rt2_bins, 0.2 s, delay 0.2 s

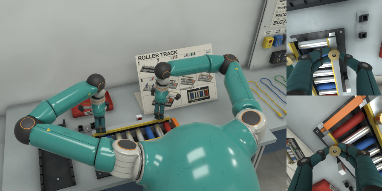R 398 -15 111, 0 0 -100, -84 55 0, 21, tips 0 -20 145, 12 18 146, -12 19 147. L 395 262 111, 0 0 -100, 98 -18 0, 22, tips 0 21 145, 12 -18 146, -12 -18 145. Base. Camera -526 367 1003, 75 -24 -62, -30 -95 0

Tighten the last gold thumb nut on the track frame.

0 128 128 128 129 127 45 242 128 128 128 128 128 128 128 128 128 128 128 129 129 130 42 241 128 128 128 128 128 128 128 128 128 128 128 128
